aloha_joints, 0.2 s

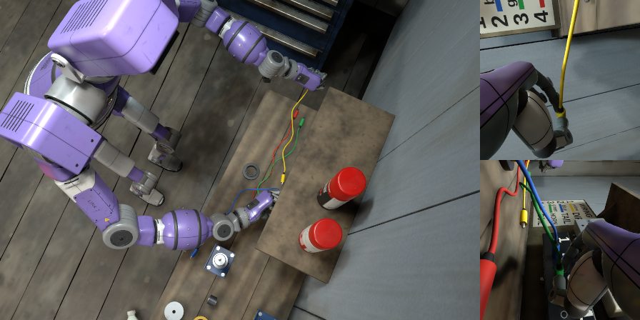R joints 55 23 -52 66 -21 19 4, 616 -19 57, 85 24 -46, -4 91 41, 1, tips 19 35 106, 19 57 108, 6 46 63, -10 43 56. L joints 30 44 -19 86 -22 -35 7, 544 473 46, 36 78 -52, -91 41 0, 2, tips 19 -33 107, 21 -55 109, 6 -45 62, -11 -43 56. Torso joints 429. Base. Camera 538 -286 1320, -9 26 -96, 90 43 3
[0.522, 0.771, -0.335, 1.493, -0.379, -0.607, 0.128, 0.02, 0.019, -0.033, 0.107, 0.021, -0.055, 0.109, 0.006, -0.045, 0.062, -0.011, -0.043, 0.056, 0.968, 0.404, -0.911, 1.159, -0.375, 0.331, 0.070, 0.01, 0.019, 0.035, 0.106, 0.019, 0.057, 0.108, 0.006, 0.046, 0.063, -0.010, 0.043, 0.056, 0.429, 0.000, 0.000, 0.000]

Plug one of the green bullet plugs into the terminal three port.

[0.521, 0.772, -0.334, 1.495, -0.379, -0.608, 0.128, 0.00, 0.020, -0.042, 0.102, 0.021, -0.042, 0.100, 0.006, -0.045, 0.062, -0.011, -0.043, 0.056, 0.956, 0.410, -0.907, 1.177, -0.376, 0.322, 0.065, 0.00, 0.020, 0.055, 0.092, 0.023, 0.037, 0.094, 0.006, 0.046, 0.063, -0.010, 0.043, 0.056, 0.428, 0.000, 0.000, 0.000]
